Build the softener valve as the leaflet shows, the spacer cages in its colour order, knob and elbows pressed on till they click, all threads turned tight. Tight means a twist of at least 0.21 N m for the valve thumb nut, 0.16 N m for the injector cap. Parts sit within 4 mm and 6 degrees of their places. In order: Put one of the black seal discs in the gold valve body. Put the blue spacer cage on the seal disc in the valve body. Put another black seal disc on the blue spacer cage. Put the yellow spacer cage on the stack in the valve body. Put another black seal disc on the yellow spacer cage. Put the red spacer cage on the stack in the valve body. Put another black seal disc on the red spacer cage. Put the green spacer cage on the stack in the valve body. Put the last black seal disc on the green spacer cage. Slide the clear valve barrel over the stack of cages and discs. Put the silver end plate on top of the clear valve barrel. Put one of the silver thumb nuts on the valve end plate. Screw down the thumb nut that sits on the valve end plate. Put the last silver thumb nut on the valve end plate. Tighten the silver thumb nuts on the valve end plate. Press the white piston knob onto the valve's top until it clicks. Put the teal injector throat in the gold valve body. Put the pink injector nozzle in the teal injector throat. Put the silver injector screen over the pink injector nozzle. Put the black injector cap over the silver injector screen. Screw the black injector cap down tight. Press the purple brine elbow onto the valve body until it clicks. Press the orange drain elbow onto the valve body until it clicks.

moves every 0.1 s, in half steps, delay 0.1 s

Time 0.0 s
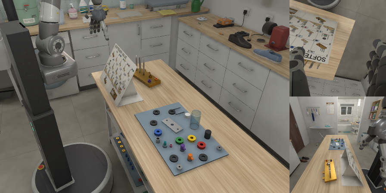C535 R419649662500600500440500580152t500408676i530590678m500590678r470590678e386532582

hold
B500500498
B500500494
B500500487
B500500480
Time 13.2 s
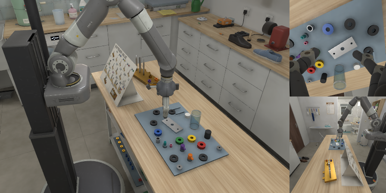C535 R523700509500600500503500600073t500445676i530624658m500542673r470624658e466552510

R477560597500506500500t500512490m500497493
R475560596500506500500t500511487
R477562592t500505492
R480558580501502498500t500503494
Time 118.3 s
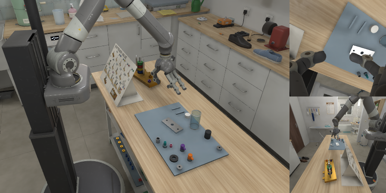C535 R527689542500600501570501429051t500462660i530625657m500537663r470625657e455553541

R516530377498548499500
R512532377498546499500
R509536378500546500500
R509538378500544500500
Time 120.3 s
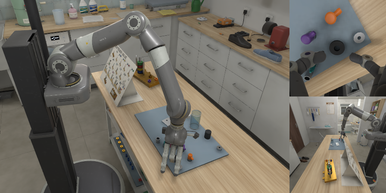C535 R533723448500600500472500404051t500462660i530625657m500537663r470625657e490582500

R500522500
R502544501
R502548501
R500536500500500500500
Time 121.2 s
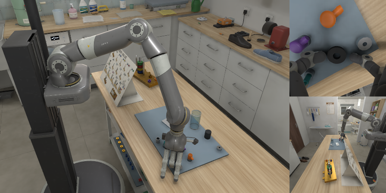C535 R534732448500600500472500404051t500462660i530625657m500536662r470625657e493589498

hold
Rm500497499
Rm500494499
Rm500495500
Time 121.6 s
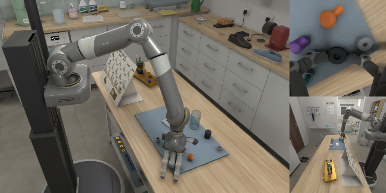C535 R534733448500600500472500404039t500466658i530625657m500529660r470625657e493589498

Rt500506500m500495500
Rm500495500
Rt500504499i500499501m500495498r500499501
Rt500509496i500496503m500484493r500495504
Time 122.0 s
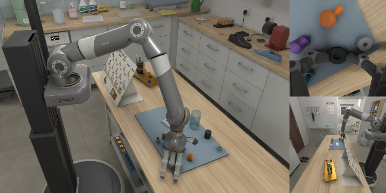C535 R534733448500600500472500404035t500469659i530625657m500528661r470625657e493589498

Rt500514493i500493506m500475487r500493506
Rt500516492i500492506m500474485r500493506
Rt500517492i500492506m500473486r500492506
Ri500492506r500492506
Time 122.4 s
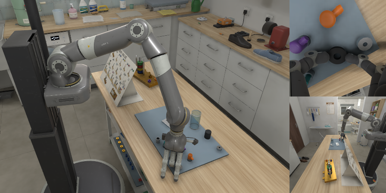C535 R534733448500600500472500404034t500469658i530616664m500527660r470617664e493589498

R500500500i500492505r500492506
R500496500i500492505m500473485r500492505
R500492500i500492505r500492505
R500488500i500492505m500473486r500494504
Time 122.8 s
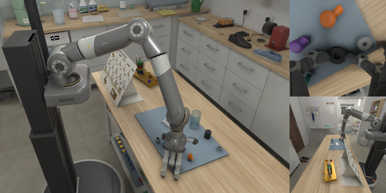C535 R534732448500600500472500404032t500470659i530607670m500525659r470607671e492588498

R500484500t500517491i500492505m500475487r500493504
R502474501
R500468500i500496502r500498501
R499480502r500498501
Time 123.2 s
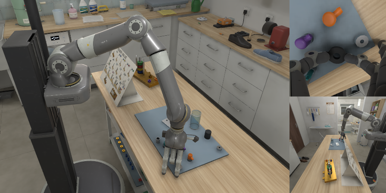C535 R534727448500600500472500404032t500470659i530599675m500525660r470601674e491585499

hold
R500500500i500498500
hold
R499496502t500518490i500497501r500498500
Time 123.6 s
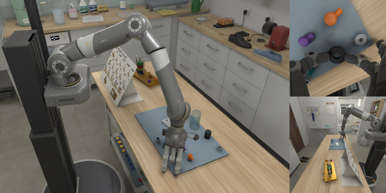C535 R534726448500600500472500404032t500470659i530596676m500525660r470600675e491584500

R498480514500496500500
R499462534500490500500r500498501
R498452568500484500500r500497501
R496454598502478501500e471454566
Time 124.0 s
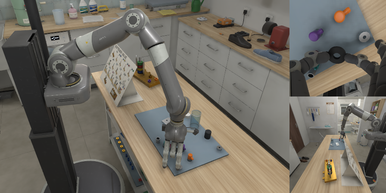C535 R533719456501600500479500402032t500470659i530594676m500525660r470597675e487577505

R496460613502472501500e466456571
R495468617501470503500e465460563
R494472619501466503500e465464559
R495476617502464501500
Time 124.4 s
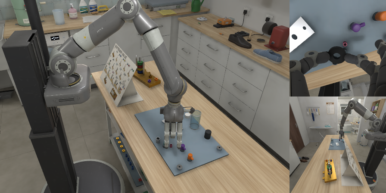C535 R532711481500600501502501400032t500470659i530594676m500525660r470594676e479568520

R496478620502462501500
R495480621502462501500
R495482621502460501500
R494482619501458503500
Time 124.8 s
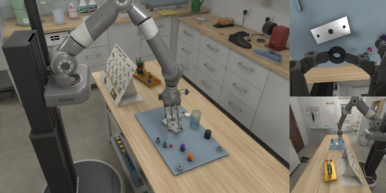C535 R531706508500600502532502405032t500470659i530594676m500525660r470594676e471562531

R492480620501456503500
R489480621502456501500
R485482619502454501500
R485482619502454501500
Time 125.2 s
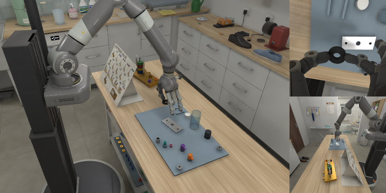C535 R528702535498600502562502422032t500470659i530594676m500525660r470594676e464559540

R483480619501454503500
R480480617501452503500
R477482618504452502500
R475482617501454503500
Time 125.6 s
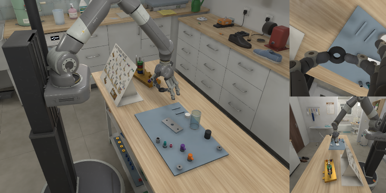C535 R524698561497600502586504449032t500470659i530594676m500525660r470594676e458559547

R473480617501454503500t500518489m500476488
R471482618502454501500
R470482615502454501500
R466482614501454503500e479516539
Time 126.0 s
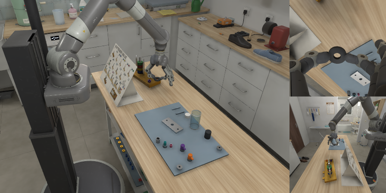C535 R517694587495600501598505483032t500470658i530594676m500526660r470594676e453560554

R463480615501456503500
R462480614502458501500
R460482613500460500500
R460482613499462502500
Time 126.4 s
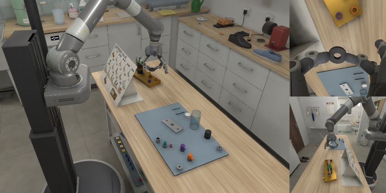C535 R509689612494600499599506516032t500471658i530594676m500526661r470594676e449565563

R459484615501462503500m500474486
R460486613502464501500
R458488612500468500500
R458490612500470500500
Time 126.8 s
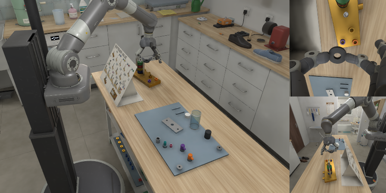C535 R499686638494600496590507542032t500471658i530594676m500526661r470594676e446574572

R458498612502474501500
R461506605502478501500
R470518578500482500500
R481526551500488500500
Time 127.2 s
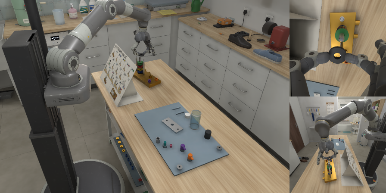C535 R491688660494600495581508558032t500471658i530594676m500526661r470594676e444591583

R492520525
hold
hold
R501498498
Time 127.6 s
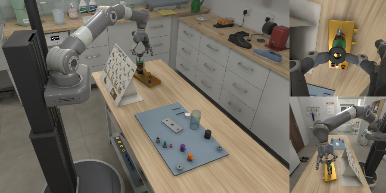C535 R489690663494600495580508559032t500471658i530594676m500526661r470594676e445596584

R500502500503500499500
R500510500503500497500
R499516497505500493500
R498522499
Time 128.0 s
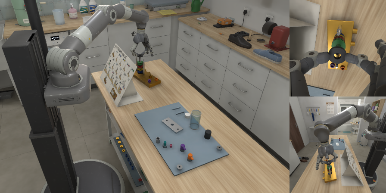C535 R489692663496600497580505560032t500471658i530594676m500526661r470594676e444593584

R498526499
R501534498
R503538499
R500532500501500498500
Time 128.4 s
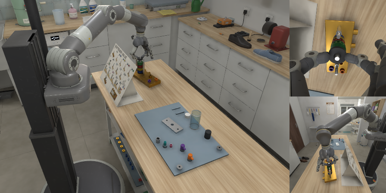C535 R489699663497600497580504560032t500471658i530594676m500526661r470594676e444596585

R500524500
R498512499
R500504500
R500500500
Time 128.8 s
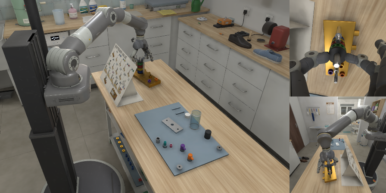C535 R489703663498600498580503560032t500471658i530594676m500526661r470594676e444598585

hold
Rt500513493m500480490
R500498500t500504498m500493497
Rt500499500m500501500
Rt500498500m500502500
Rt500496500m500504500
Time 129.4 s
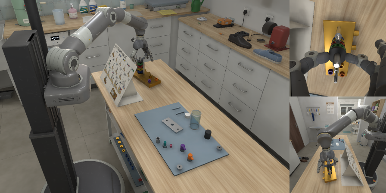C535 R489703663498600498580503560032t500470658i530594676m500526661r470594676e444598585

Rt500495500m500505500
Rt500491503i500515492m500510503r500514493
Rt500493503i500520489m500508503r500517491
Ri500522486m500505502r500521488
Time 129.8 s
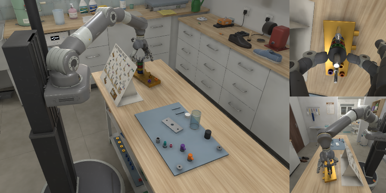C535 R489703663498600498580503560049t500463660i530605671m500535663r470605671e444598585

Rt500498501i500517488r500518488
Ri500512491r500513490
hold
Rt500493506i500498502m500507506r500499501
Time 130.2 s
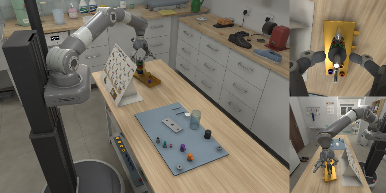C535 R489703663498600498580503560052t500461661i530623659m500536663r470621661e444598585

Rt500479514i500485511m500524514r500491507
Rt500458516i500474517m500536515r500478514
Rt500455509i500476514m500540509r500472515
Rt500470503i500480510r500478511
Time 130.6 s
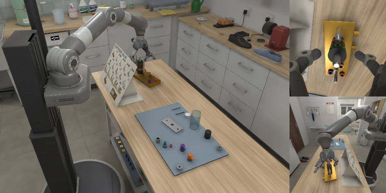C535 R489703663498600498580503560109t500433677i530605671m500566678r470607670e444598585

Rt500486499i500489505
Rt500493498m500508499r500496502
Rm500506499
R501496498
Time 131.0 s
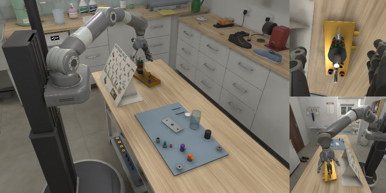C535 R489703663498600498580503560152t500410677i530591678m500588679r470591678e444598585

R504482491
R510468480
R524468452
R542478420t500505500i500496500m500496500r500496500
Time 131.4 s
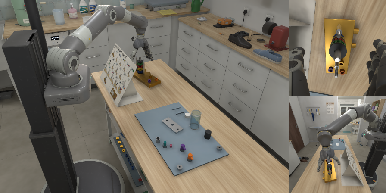C535 R491698660498600498580503560152t500407676i530591678m500591678r470590678e445590582

R553486398t500513500i500488500m500488500r500488500
R557492389i500488500m500488500r500488500
R556494387500500500500t500510500i500489500m500489500r500489500
R557496387t500508500i500489500m500489500r500489500e522454453
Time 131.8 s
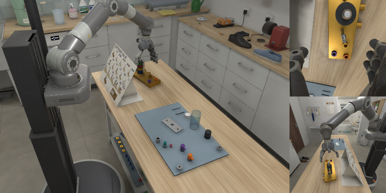C535 R503696637498600498580503560136t500419676i530579678m500579679r470578678e450576570

R557496387498498499500t500507500i500489500m500489500r500489500
R557498387t500506500i500489500m500489500r500489500
R558498386501500498500t500506500i500489500m500489500r500489500
R560496386t500507500i500489500m500489500r500489500
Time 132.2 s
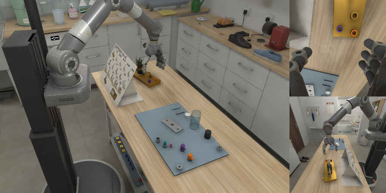C535 R516695612499600499579502561116t500426676i530566678m500566678r470565678e456568559

R557496387t500508500i500489500m500489500r500489500
R557498389500500500500t500509500i500489500m500489500r500489500
R557498387501500498500t500510500i500489500m500489500r500489500
R558498386t500510500i500495500m500496500r500495500
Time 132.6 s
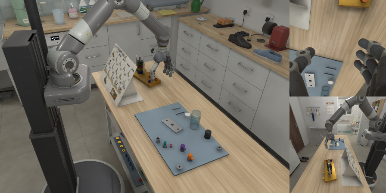C535 R529694588500600500579500561094t500435677i530553678m500553678r470552678e463563547

R558498386t500510500i500495500m500495500r500495500
R559498388501498498500t500510500
R557498389t500510500
R556498387t500500499i500498499r500498499
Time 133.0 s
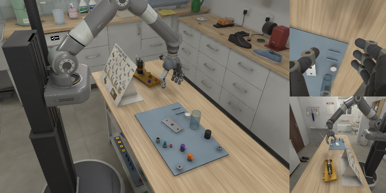C535 R543694559501600501579499562076t500447677i530547678m500547678r470546678e470563534

R557498387t500506499i500494499m500494499r500495499
R560498386501500498500t500500499i500499500m500499500r500499500
R558500386t500508499i500497500m500497499r500497500
R557500387501500498500t500503500i500502500m500502500r500502500
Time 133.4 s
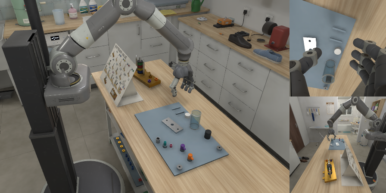C535 R555694537501600501579498562071t500450676i530544678m500544678r470544678e477566521

R557502389t500502500i500502500r500502500e530526449
R554506395e530532454
R543510416501500498500e525530461
R529514441
